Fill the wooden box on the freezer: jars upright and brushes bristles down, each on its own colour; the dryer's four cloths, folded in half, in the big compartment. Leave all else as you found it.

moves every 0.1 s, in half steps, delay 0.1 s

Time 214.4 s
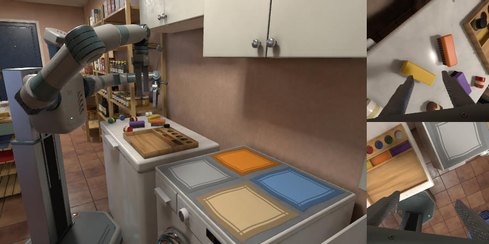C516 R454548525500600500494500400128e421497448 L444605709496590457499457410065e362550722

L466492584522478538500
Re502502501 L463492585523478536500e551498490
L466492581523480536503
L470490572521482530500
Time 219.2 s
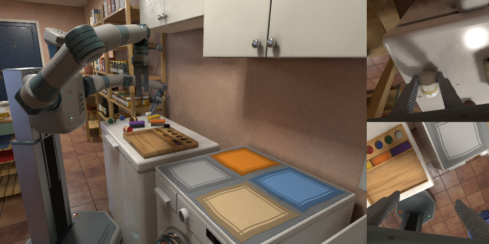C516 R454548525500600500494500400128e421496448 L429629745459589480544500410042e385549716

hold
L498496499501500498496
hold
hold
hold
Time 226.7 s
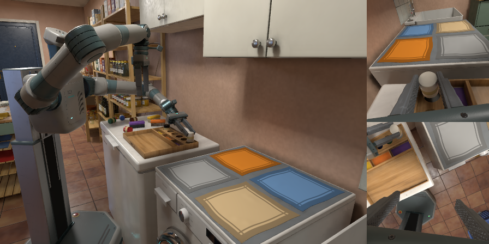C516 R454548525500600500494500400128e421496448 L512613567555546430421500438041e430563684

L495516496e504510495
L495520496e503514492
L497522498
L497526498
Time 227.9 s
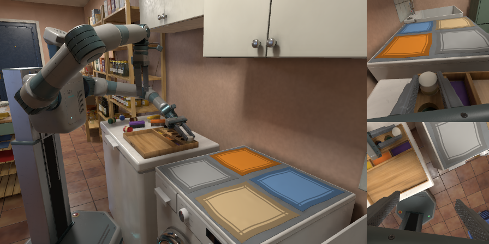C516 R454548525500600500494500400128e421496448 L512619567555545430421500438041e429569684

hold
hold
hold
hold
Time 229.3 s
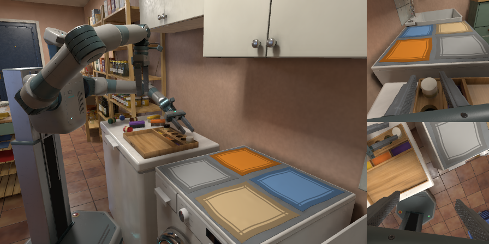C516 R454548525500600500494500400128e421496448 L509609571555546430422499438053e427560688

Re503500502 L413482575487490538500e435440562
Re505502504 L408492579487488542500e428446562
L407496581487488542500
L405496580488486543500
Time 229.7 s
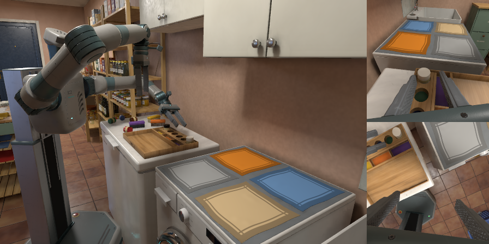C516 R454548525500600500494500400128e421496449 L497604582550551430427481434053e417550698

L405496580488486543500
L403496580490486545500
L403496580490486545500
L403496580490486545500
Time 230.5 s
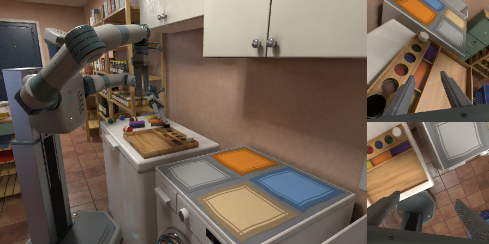C516 R454548525500600500494500400128e421496448 L467603608535562430458444429059e385548716

L404496581494484545500
L404494581496482544500
L404494581496482544500
L404494581496482544503
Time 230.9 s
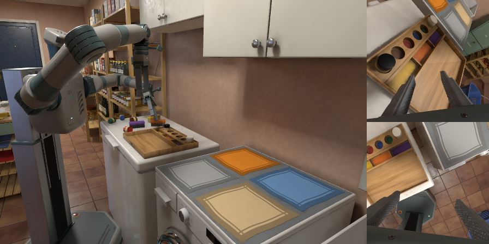C516 R454548525500600500494500400128e421496448 L453603622526567430480433428059e368550721

L405494584497480545500e404520507
L405494584498480543500e406524504
L406494585500480544500e410526502
L406494582500480544500e418524497
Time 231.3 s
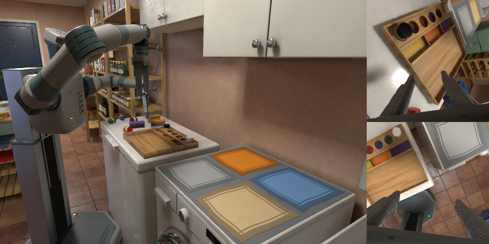C516 R454548525500600500494500400128e421497448 L438602635517570431504430429062e351553723

L406496582500480544500
L405496584503480544503
L405494584503480544500
L405494587504480542500
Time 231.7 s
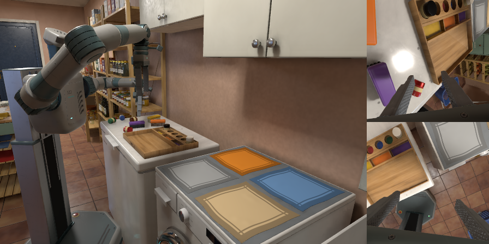C516 R454548525500600500494500400128e421497448 L423602648508573432528433431065e337557722

L405494584506480544500e437508489
L405494584506478544500
L405494584506478544500
L405494587507478545503
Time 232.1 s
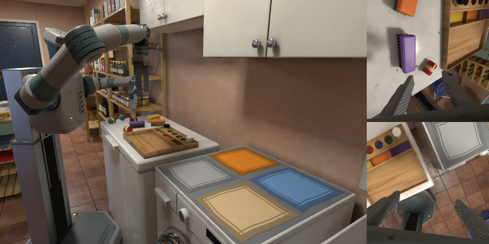C516 R454548525500600500494500400128e421497448 L408601661499575434551443435065e325558720

L405494587508480543500e448490487
L405492587508478543500
L403492586511478543500e455458487
Re502502501 L403492586511478543500e458422487
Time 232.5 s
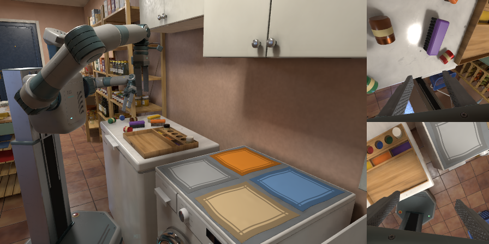C516 R454548525500600500494500400128e421497448 L393600675489575435570459441068e316557717

L403492586511480543500e463392486
L405492584512480541500e475378484
L406496582512480541503e486376482
L412506577513480539500e500382483
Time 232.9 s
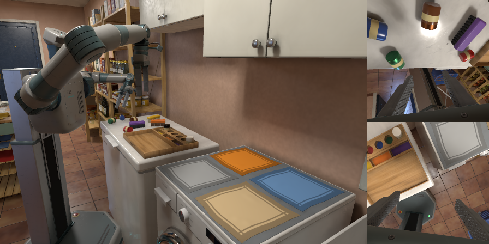C516 R454548525500600500494500400128e421497448 L378599689480575437583480449068e308543715

L432530560511486530500e513412489
L456552537509490519500
L476558520506496509500
L489548509
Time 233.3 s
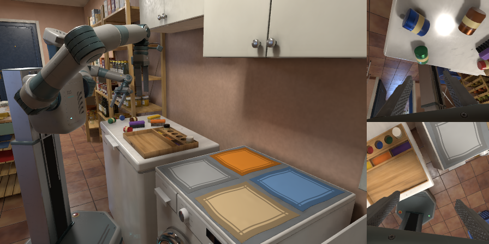C516 R454548525500600500494500400128e421497448 L367603699472574439590498456071e309528713

L493528503
hold
hold
hold
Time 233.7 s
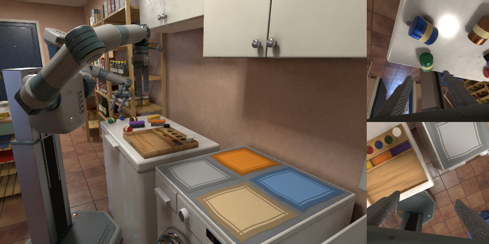C516 R454548525500600500494500400128e421497448 L366609700471574440590500457071e310528713

hold
L498506496
L497514493500500500496
L494530488
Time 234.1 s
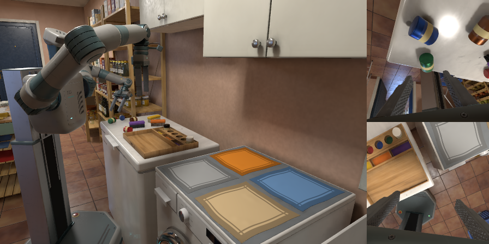C516 R454548525500600500494500400128e421497448 L365610700471575440590500457069e310528713

L492546484
L491556481
L491562479500500500496e511518508
L491562479e511520508
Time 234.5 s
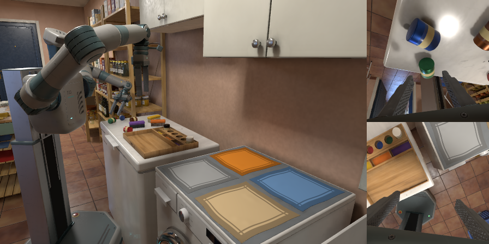C516 R454548525500600500494500400128e421497448 L365617698471574440590500457063e311529714

L491560479e511520508
L490550483
L494536488
L496520492
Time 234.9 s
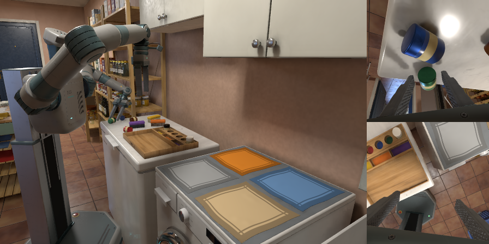C516 R454548525500600500494500400128e421497448 L363627695471574439590500457063e313532715

hold
hold
hold
hold
L498498499500498500496
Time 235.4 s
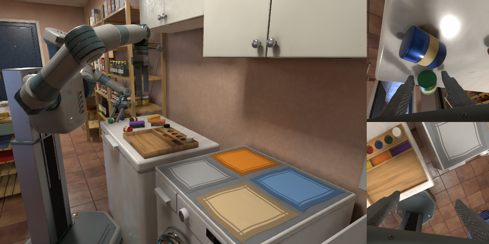C516 R454548525500600500494500400128e421497448 L363629694471574440590500457063e314533715

hold
L498498499500500500496
hold
L498498499501500498496
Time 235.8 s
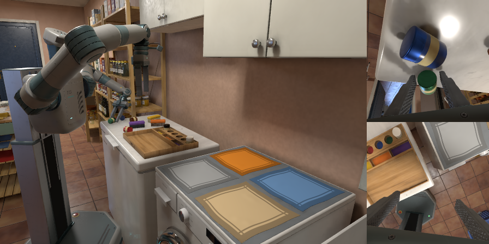C516 R454548525500600500494500400128e421497448 L363629694471574439590500457055e314533715

hold
L497498498500500500496
L497498498500500500500
L497498498500500500496
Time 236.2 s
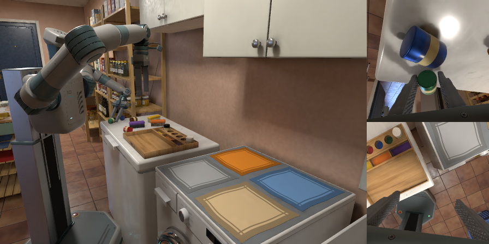C516 R454548525500600500494500400128e421497448 L363629694471574440590500457047e313532715

L498498499
L498498499500500500496
hold
L498498499500500500496
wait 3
L498488499
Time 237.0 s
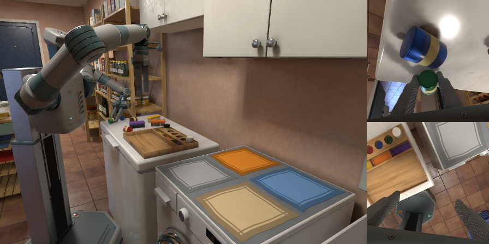C516 R454548525500600500494500400128e421497448 L363629694471574439590500457041e313533715

L498474499
L498450496
L501430496e477484488
L508416489498502496500e477486488
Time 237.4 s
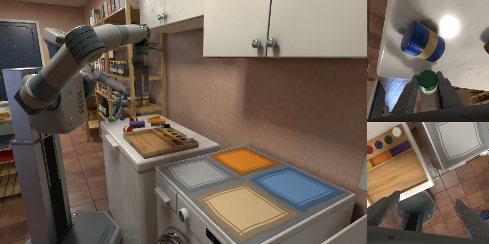C516 R454548525500600500494500400128e421497448 L363624694472574440590500457041e312531715

L522412476497506490500e478490489
L545428458494512481500
L568448440493518473500
L584470428491522464500
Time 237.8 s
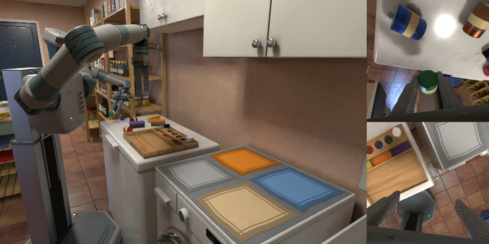C516 R454548525500600500494500400128e421497448 L368612691474576440588494454041e308529713

L592482421491524461500e529536518
L594490418492526460500e535540520
L596492419492526460500e545544523
L596494419493526458500
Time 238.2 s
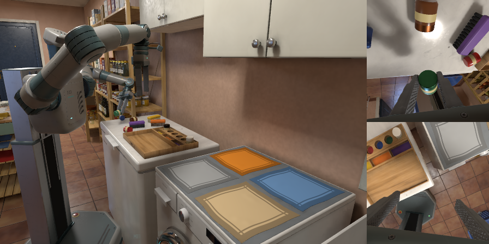C516 R454548525500600500494500400128e421497448 L383609678481578440578474443041e312534715

L597494417493524458500
L597494417495524459500
L595492416495526459500
L597492417496526458500
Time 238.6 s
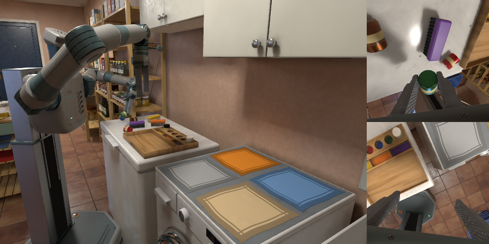C516 R454548525500600500494500400128e421497448 L398609666490579439561457434041e321539719

L596492419498526459500
L594492418498526459500
L596492419500526458500
L597492417500526458500
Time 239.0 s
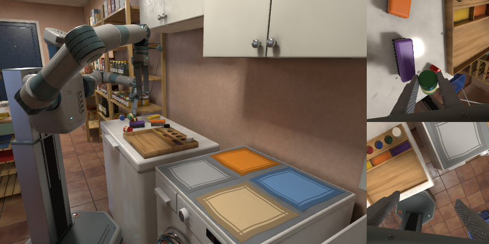C516 R454548525500600500494500400128e421497448 L414608653499580439540445427041e333543721

L597492417500526458500
L596492419502526460500
L594492418502526460500
L594492418503524458500
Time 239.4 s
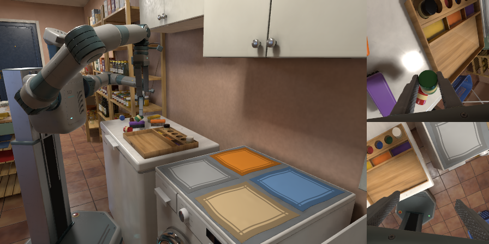C516 R454548525500600500494500400128e421497448 L430607640507580440515439422041e349547723

L594492418503524458500
L596492419505526459500
L597492417507526460500
L597492417508526459500e616518473
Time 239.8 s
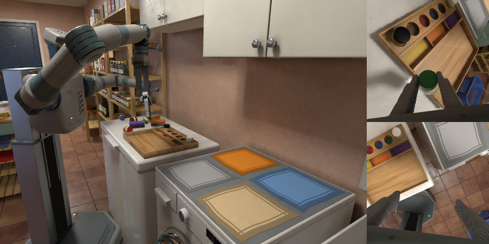C516 R454548525500600500494500400128e421497448 L445607628516578440490441420041e366551721

L597492417508524459500
L596490419508524459500
L595490420509524460500
L594490418510524458500
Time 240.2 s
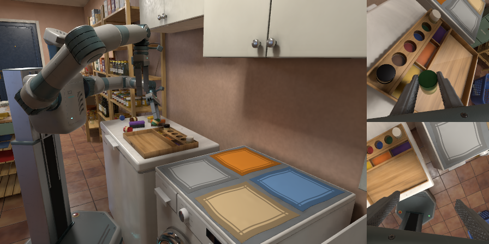C516 R454548525500600500494500400128e421497448 L461606615525576440467449421041e383554717

L596490419512524459500
L596490419512524459500
L596490419514524461500
L596492419515524459500e593512439
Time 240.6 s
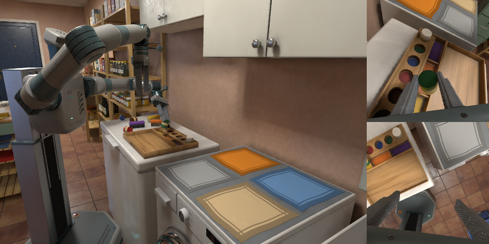C516 R454548525500600500494500400128e421497449 L477605602533574441446464424041e400557709

L596490419515522459500e591508435
L594490418515522459500e588506433
L592494421517522460500
L583506429514520463500
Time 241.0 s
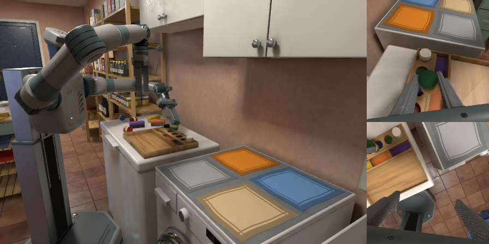C516 R454548525500600500494500400128e421496448 L493604589542570442431484430041e415559699

L569522442512516469500
L544538463
L521548481
L506544492
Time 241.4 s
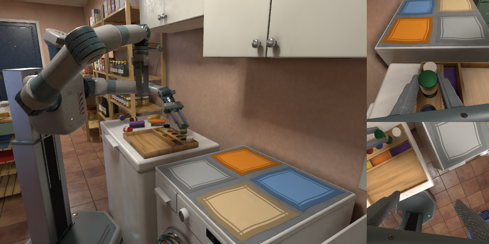C516 R454548525500600500494500400128e421497449 L503608580547567443424499436041e424562690

L501532498501500498500
L498518499
hold
hold
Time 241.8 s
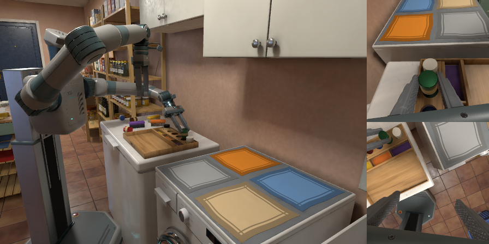C516 R454548525500600500494500400128e421497449 L504613580548567443423500436041e425565689

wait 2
L497500500
L497504500
L499510502
L499516502
